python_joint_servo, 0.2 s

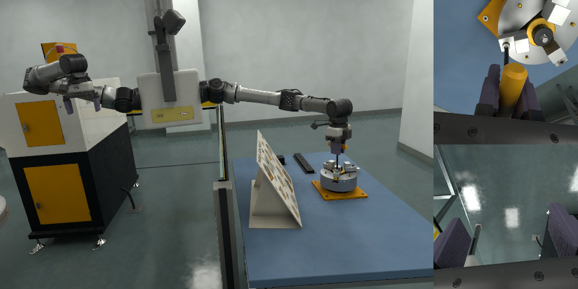R joints 145 67 -119 124 -61 98 -126, 364 -324 463, 0 0 -100, 0 -100 0, 94. L joints 52 71 -45 67 76 -93 -159, 482 665 209, 0 0 -100, -50 87 0, 17. Torso joints 406. Base. Camera 1543 85 628, -95 8 -30, 11 99 -9
right.servo_j([2.527, 1.161, -2.073, 2.159, -1.064, 1.706, -2.203])
right.gripper.move(0.094)
left.servo_j([0.901, 1.240, -0.782, 1.166, 1.324, -1.617, -2.783])
left.gripper.move(0.017)
torso.move(0.406)
base.move(0.000, 0.000, 0.000)

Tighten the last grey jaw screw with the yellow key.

left.servo_j([0.887, 1.231, -0.755, 1.162, 1.307, -1.627, -2.366])
left.gripper.move(0.008)
